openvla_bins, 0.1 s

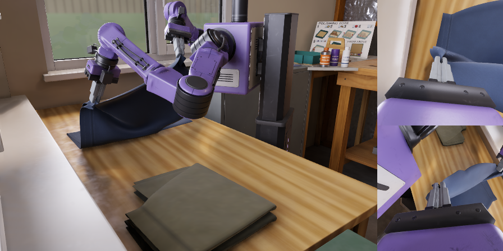R -33 -275 1153, 10 91 -40, -91 -8 -41, 4. L -308 -90 993, -39 82 42, 76 3 65, 4. Base. Camera 1188, -2 -94 -33

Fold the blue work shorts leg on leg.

128 128 128 128 128 128 15 128 128 128 128 128 128 0 128 128 128
